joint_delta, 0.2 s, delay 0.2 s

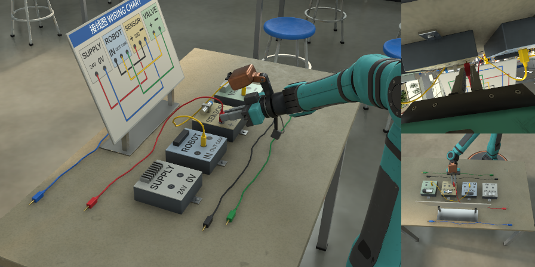R joints 50 -8 132 85 51 -116, 548 -310 71, 90 12 -41, -14 99 0, 12. Camera 40 865 835, 38 -75 -54, -89 -45 1

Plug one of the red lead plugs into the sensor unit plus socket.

R498503502498497499488
